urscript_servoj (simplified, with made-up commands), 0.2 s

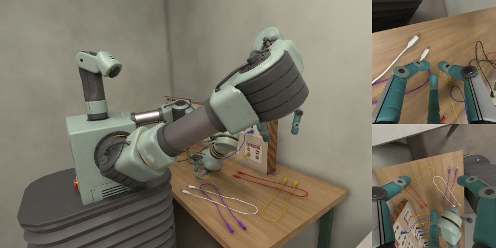R joints 137 51 -111 95 164 -132 -49, 448 -337 1150, 5 -5 -100, -74 67 -7, 96, tips 0 -56 147, 48 28 146, -48 28 146. L joints 98 -13 -108 79 -128 145 135, 394 -15 902, -15 62 -77, -18 75 64, 20, tips 0 18 147, 16 -9 147, -15 -9 147. Torso joints 301. Base. Camera -65 -705 1330, 49 84 -24, 85 -52 -6
right: servoj([2.3995, 0.8905, -1.9359, 1.6576, 2.8648, -2.2957, -0.8481])
right: rq_move(84)
right: set_thumb([0.000, -0.056, 0.147])
right: set_index([0.048, 0.028, 0.146])
right: set_middle([-0.048, 0.028, 0.146])
left: servoj([1.7049, -0.2239, -1.8792, 1.3715, -2.2415, 2.5345, 2.3494])
left: rq_move(219)
left: set_thumb([0.000, 0.018, 0.147])
left: set_index([0.016, -0.009, 0.147])
left: set_middle([-0.015, -0.009, 0.147])
set_torso([0.301])
set_base([0.000, 0.000, 0.0000])

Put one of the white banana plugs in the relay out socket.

right: rq_move(83)
right: set_thumb([0.000, -0.056, 0.146])
right: set_index([0.049, 0.028, 0.146])
left: servoj([1.5991, -0.1924, -1.8487, 1.2981, -2.2508, 2.5420, 2.4885])
left: set_thumb([0.000, 0.017, 0.147])
left: set_index([0.015, -0.009, 0.147])
set_base([0.000, 0.000, 0.0002])
